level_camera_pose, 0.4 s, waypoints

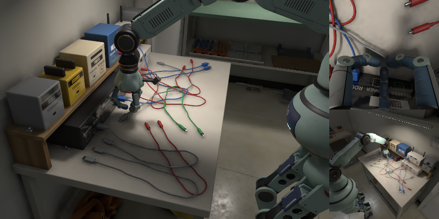R -97 538 835, 0 100 0, -49 1 -87, 12, tips 0 -15 131, 11 7 131, -12 7 131. Base. Camera 565, 2 54 84, 100 -4 0
R476634459500600500451501413012t500500500i500500500m500500500 B500500500

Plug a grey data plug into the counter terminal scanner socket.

R476638459500600500451500413017t500498502i503501502m497501502
